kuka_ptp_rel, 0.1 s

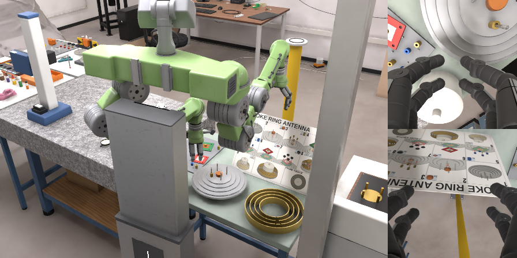R joints 2 26 84 7 112 157 20, 589 -213 345, 0 0 -100, 0 100 0, 100, tips 18 -58 146, 18 58 147, -18 58 147, -18 -58 147. L joints -30 -52 81 81 55 -141 121, 320 56 137, -1 -1 -100, -82 -58 1, 20, tips 18 18 147, 18 -18 147, -18 -18 146, -18 18 147. Torso joints 829. Base. Camera -971 -641 1139, 76 41 -50, 47 -88 -2

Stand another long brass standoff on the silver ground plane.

R: GRIP(100.4)
L: PTP_REL {A1 3.33, A2 3.43, A3 -2.93, A4 -1.51, A5 -1.24, A6 1.57, A7 -5.07}
